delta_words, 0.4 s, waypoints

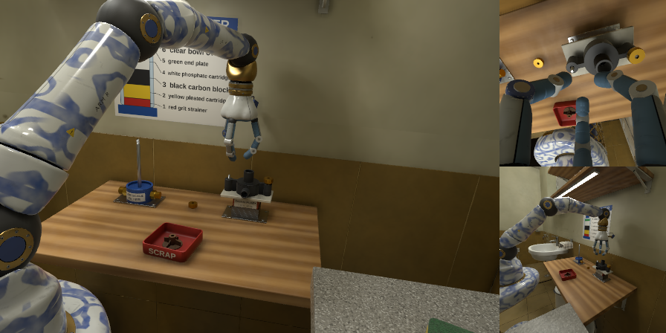R -15 244 830, 1 100 -1, 60 -1 -80, 32, tips 0 -23 147, 21 12 146, -21 12 147. Base. Camera 414, 2 32 95, 100 -7 0

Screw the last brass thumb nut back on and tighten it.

R left 70 down 36 away 12 ccw 50 tipleft 1 close 1t500500500i500500500m500500499 B501500500
